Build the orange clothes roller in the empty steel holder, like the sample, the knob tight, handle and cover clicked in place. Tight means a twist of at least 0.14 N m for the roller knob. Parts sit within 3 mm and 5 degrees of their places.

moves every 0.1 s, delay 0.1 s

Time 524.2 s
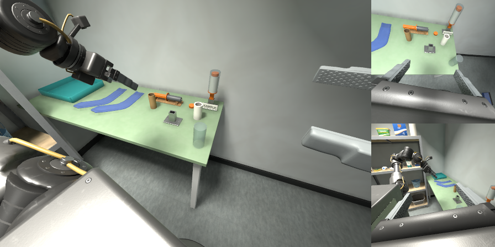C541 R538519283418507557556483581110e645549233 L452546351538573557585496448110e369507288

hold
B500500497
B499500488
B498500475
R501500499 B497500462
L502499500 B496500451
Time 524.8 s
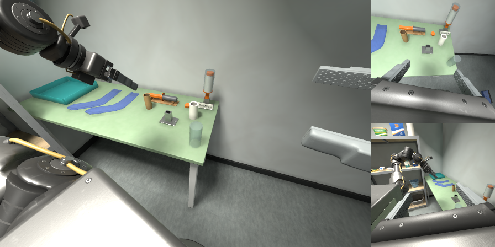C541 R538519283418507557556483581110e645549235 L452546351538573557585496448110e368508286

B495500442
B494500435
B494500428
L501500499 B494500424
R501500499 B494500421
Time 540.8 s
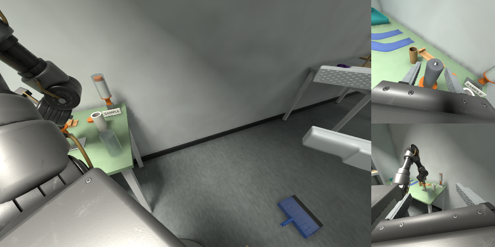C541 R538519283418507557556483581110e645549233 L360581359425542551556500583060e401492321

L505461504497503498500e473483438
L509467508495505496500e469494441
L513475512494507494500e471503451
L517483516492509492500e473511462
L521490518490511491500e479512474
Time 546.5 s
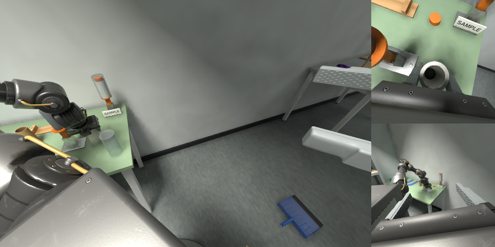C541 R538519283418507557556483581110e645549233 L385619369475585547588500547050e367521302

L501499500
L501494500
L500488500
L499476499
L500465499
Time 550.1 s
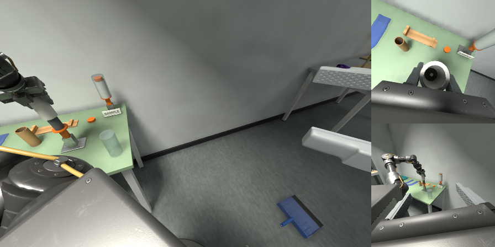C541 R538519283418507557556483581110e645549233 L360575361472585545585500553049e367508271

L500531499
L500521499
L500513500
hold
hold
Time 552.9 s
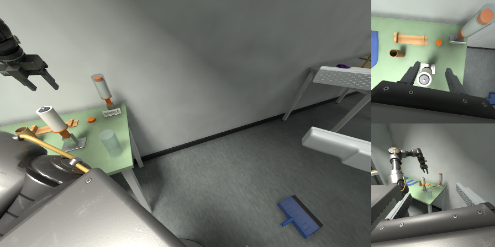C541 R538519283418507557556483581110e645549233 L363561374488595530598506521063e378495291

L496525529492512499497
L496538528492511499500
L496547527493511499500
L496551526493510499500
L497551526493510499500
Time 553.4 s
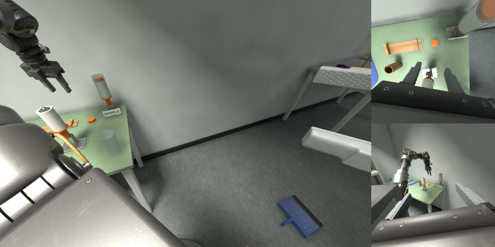C541 R538519283418507557556483581110e645549233 L362572387495598518600505501057e387501317

L497550525493510499500
L497551525494510499500
L497553524494509499500
L497552520495508499500
L497550515496506499500
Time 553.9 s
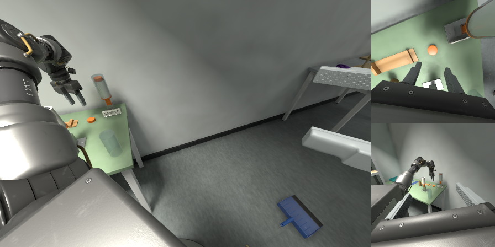C541 R538519283418507557556483581110e645549233 L360598400499600505598502482057e396521340

L498544509498504500500
L499534505
L501522503
L501512501
hold
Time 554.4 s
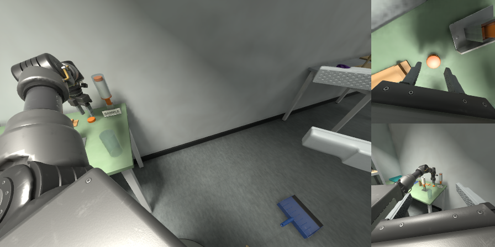C541 R538519283418507557556483581110e645549233 L359621405499600500597500474057e399539347

hold
hold
L500500500
L500501500
L500504500
L501509501
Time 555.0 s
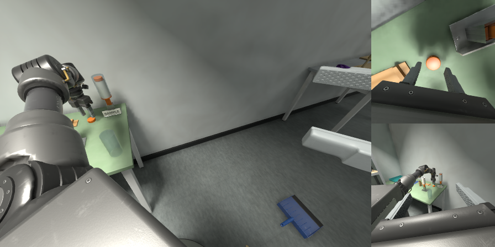C541 R538519283418507557556483581110e645549233 L359622406499600500597501475057e399539347

L501515501
L500519500500500499500
L500517500500501499500
L500513499
L500507500
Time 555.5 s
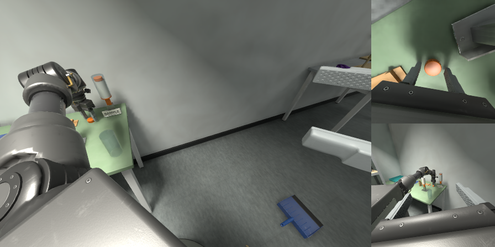C541 R538519283418507557556483581110e645549233 L359630406500600500597500474057e398544347

hold
hold
L500499500500500500477
hold
hold
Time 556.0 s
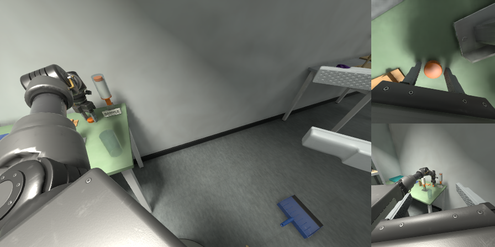C541 R538519283418507557556483581110e645549233 L359631406500600500596500474053e398546347

hold
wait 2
L501499500
L500495500500498500500
L500489500500497500500
L500480497500494500500
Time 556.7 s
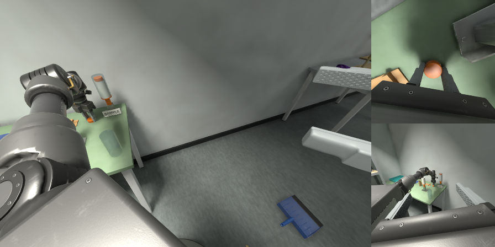C541 R538519283418507557556483581110e645549233 L360631406500600500597500474041e398545347

L501471494500491500500e499472495
L501461489500487500500e497463491
L501455485499484500500e496458487
L502452479499482500500e494456482
L502452476499482500500e493458479
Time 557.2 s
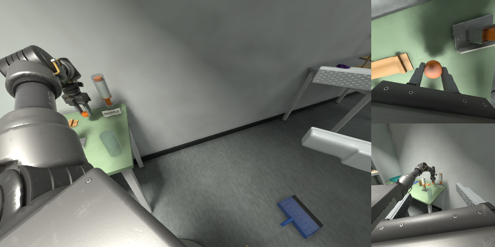C541 R538519283418507557556483581110e645549233 L360615402500600501600500492041e397531344

L502451474499482500500e492460475
L501452473499481500500e494464476
L502451474499481500500e495466475
L502452474499481500500
L502452473499481500500
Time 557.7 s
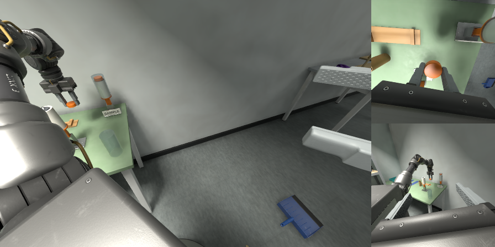C541 R538519283418507557556483581110e645549233 L360591390501600501597499525041e393511331

L502455472499481500500
L502460469499482500500
L503469465499484500500
L503481460499486500500e489478458
L503491459499488500500e486484455
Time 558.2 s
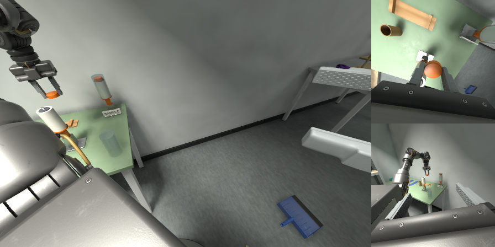C541 R538519283418507557556483581110e645549233 L361572377500600501586499551041e390497316

L503500464500491500500e484492460
L502505472500494500500
L501506483
L500505492499498500500
L501503498
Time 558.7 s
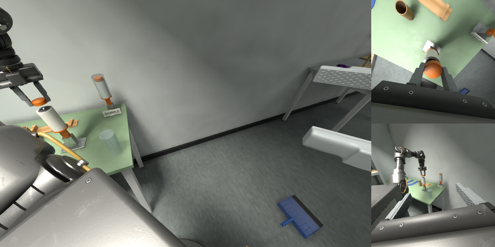C541 R538519283418507557556483581110e645549233 L362570359500600501576499565041e383493299

L501502499
hold
hold
hold
hold
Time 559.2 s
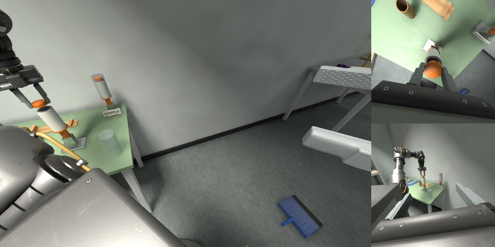C541 R538519283418507557556483581110e645549233 L363571358500600500575500566041e382493298

L500502500
L499505500
L499509500
L500510500500504501500
L500507499500521501500
L500503500500540500500
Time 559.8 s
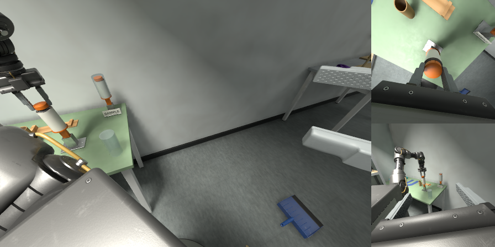C541 R538519283418507557556483581110e645549233 L362574358500600500576500565041e381495298

L500501500500551500500
L500501500500553500500
L500501500500553500500
L500501500500553500500
L500501500500553500500
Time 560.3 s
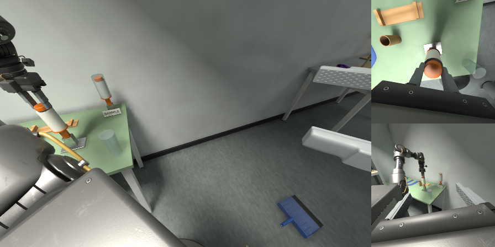C541 R538519283418507557556483581110e645549233 L362574358500600500599500488041e385490299

L500501500500554500500
L500501500500554500500
L499501500500553500500
L499501500500553500500
L500501500500550500500
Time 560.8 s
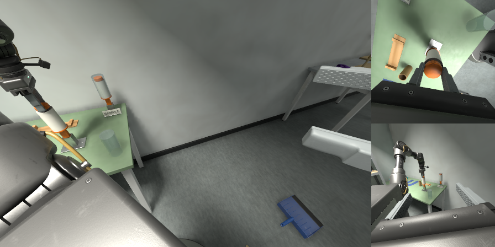C541 R538519283418507557556483581110e645549233 L362574358500600500557500418041e392485300

L500501500500533500500
hold
hold
hold
L499500501500500500511
hold
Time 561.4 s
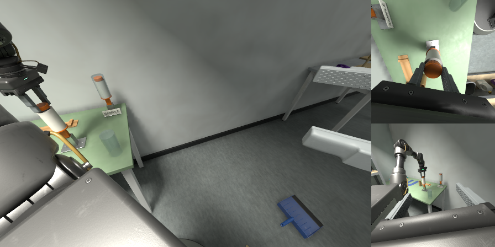C541 R538519283418507557556483581110e645549233 L362574358500600500504500400041e395483302

hold
L500500500500499500500
L500500500500487500500
L500499500500465500500e489506495
L500499500500448500500
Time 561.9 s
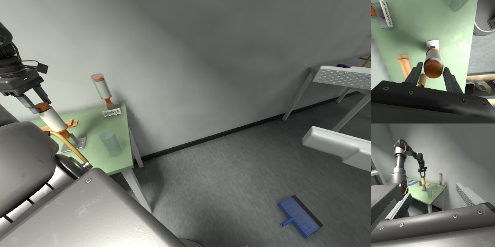C541 R538519283418507557556483581110e645549233 L362575358500600500509500400052e395483302

L500500500500442500500
L500500499500442500500
L500500500500441500500
L500500500500440500500
L500500500500441500500
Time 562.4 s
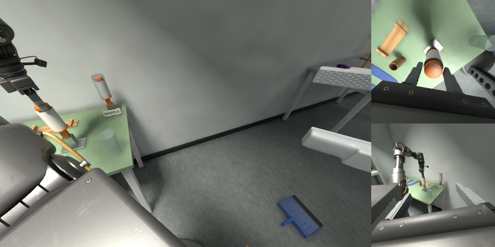C541 R538519283418507557556483581110e645549233 L362575358500600500582500442052e388488299

L500500500499441500500
L500500500499442500500
L500500500500442500500
L501500499500441501500e492509498
L500500499500441500500e497504500
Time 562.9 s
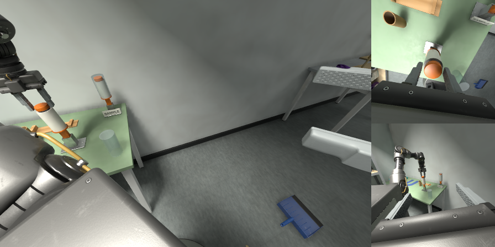C541 R538519283418507557556483581110e645549233 L362575358500600500587500549052e382494298

L500500500500441500500e500501501
L500499501500441500500e501499501
L500499500500441500500e499501501
L500500499500441500500e500500500
L500500500500441500500e500500500
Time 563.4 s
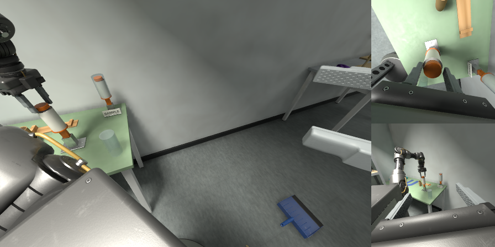C541 R538519283418507557556483581110e645549233 L362574358500600500502500600052e381495298

L500500500500441500500e500499501
L501500500500441500500e501499501
L501500500500441500500e501500500
L500499500500441500500e500501500
L500499500500441500500e500500500
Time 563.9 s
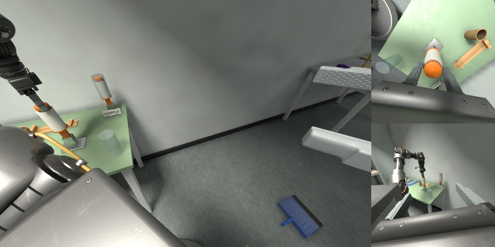C541 R538519283418507557556483581110e645549233 L362575358500600500415500553052e381495298

L500500500500441500500e498501500
L500500499500441500500e499500500
L500500500500441500500e500500500
L500500499500454500500e502498500
L500500500500475500500
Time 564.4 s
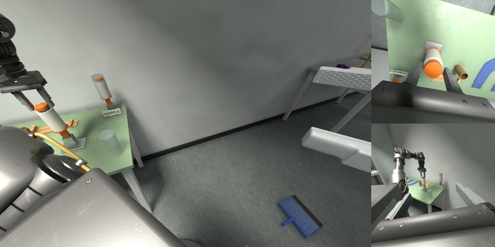C541 R538519283418507557556483581110e645549233 L362575358500600500411500455052e381495298

hold
hold
L500500500500500500483
hold
hold
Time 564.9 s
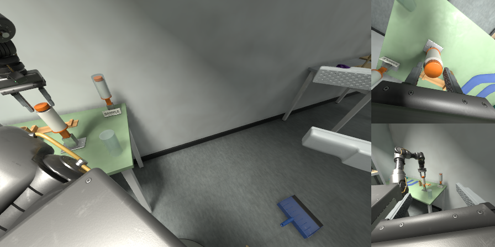C541 R538519283418507557556483581110e645549233 L362575358500600500423500436052e381495298

hold
hold
hold
L500500500500512500500
L500500500500534500500
L500500500500551500500
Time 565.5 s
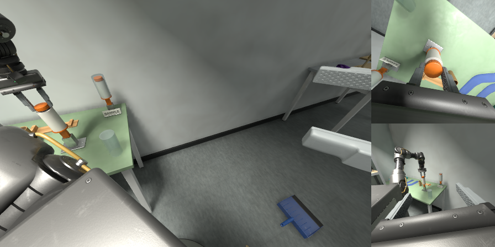C541 R538519283418507557556483581110e645549233 L362575358500600500420500441041e381495298

L500500500500556500500e513487501
L500500500500558500500
L500500500500558500500
L500500500500558500500
L500500500500558500500
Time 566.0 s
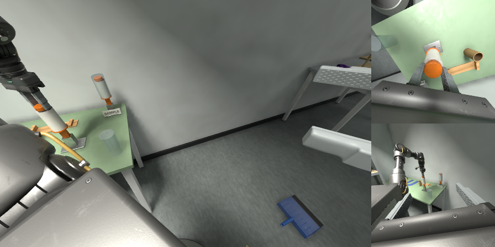C541 R538519283418507557556483581110e645549233 L362575358500600500405500531041e387489299

L500500500500557500500
L500500500500557500500e515488506
L500500500500558500500
L499500500500558500500
L499500500500557500500
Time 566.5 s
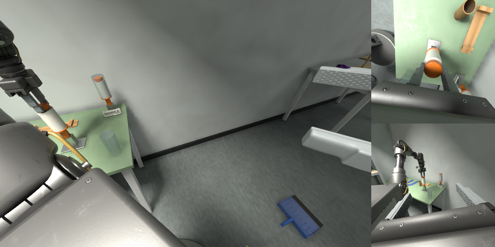C541 R538519283418507557556483581110e645549233 L362575358500600500475500597041e394484301

L499500500500558500500
L499500500500558500500
L500500501500557500500
L500500501500557500500
L499500501500558500500e516496511
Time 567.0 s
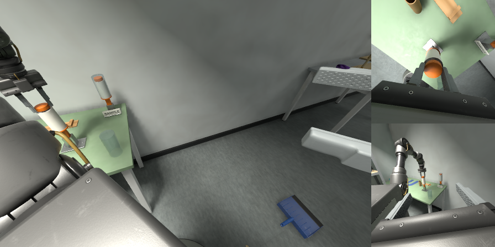C541 R538519283418507557556483581110e645549233 L362575358500600500569500573041e400480305

L499500501500558500500
L500500501500558500500
L500500501500558500500
L500500501500558500500
L500500501500557500500
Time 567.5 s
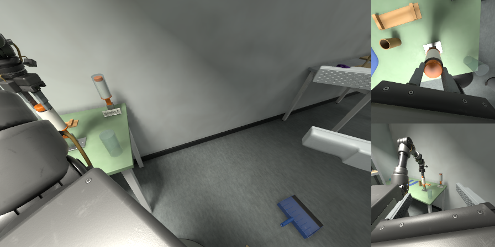C541 R538519283418507557556483581110e645549233 L362575358500600500598500480041e407479310

L500500501500557500500e503500504
L500500501500557500500e499500500
L500500501500558499500e498500499
L501500501500558499500e500501500
L501500501500558500500e500500499
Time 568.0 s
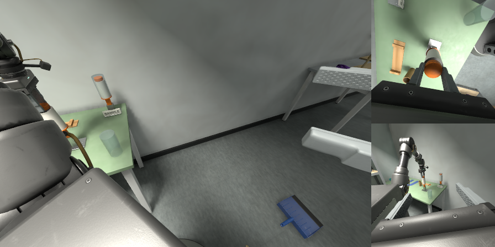C541 R538519283418507557556483581110e645549233 L362575358500600500545500411041e410479312

L501500500500545500500
L501500500500524499500
hold
hold
hold
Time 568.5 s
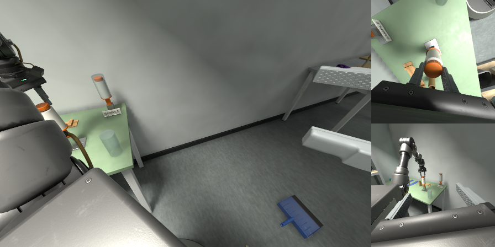C541 R538519283418507557556483581110e645549233 L362575358500600500475500403041e410479312

L501500500500500500511
hold
hold
hold
L499500500500488500500
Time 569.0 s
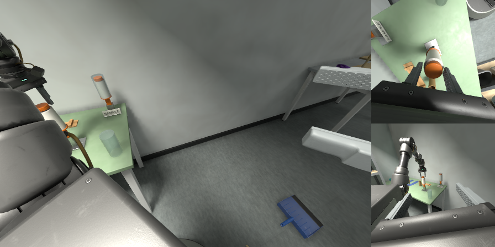C541 R538519283418507557556483581110e645549233 L362575358500600500475500403052e410478312

L499500500500467500500
L500500500500451500500
L500500500500445500500
L500500500500444500500
L500500500500444500500
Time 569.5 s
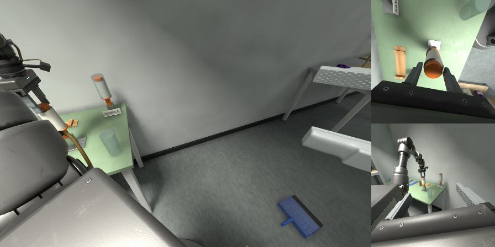C541 R538519283418507557556483581110e645549233 L362575358500600500541500409052e407479309

L500500500500445500500
L500499500500444500500
L500499500500444500500
L500500499500445500500
L500500500500445500500
